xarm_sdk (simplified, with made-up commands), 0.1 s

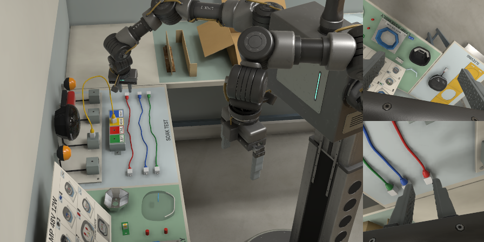R 412 -706 86, -21 -34 -92, 85 -53 1, 28. L 541 275 538, 0 0 -100, 0 100 0, 110. Base. Camera 1126 1038 1397, -38 -68 -62, -87 48 1
right.set_servo_cartesian([411.5, -706.0, 86.4, 179.6, 23.6, 58.1])
right.set_gripper_position(214)
left.set_servo_cartesian([540.7, 275.3, 538.1, -180.0, 0.0, -180.0])
left.set_gripper_position(850)
base.move(0.0, 0.0, 0.0)

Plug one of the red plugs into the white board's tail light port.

right.set_servo_cartesian([402.0, -725.6, 71.9, 179.8, 36.2, 65.9])
left.set_servo_cartesian([540.1, 274.7, 538.0, -180.0, 0.0, -180.0])
base.move(0.1, 0.0, 0.0)
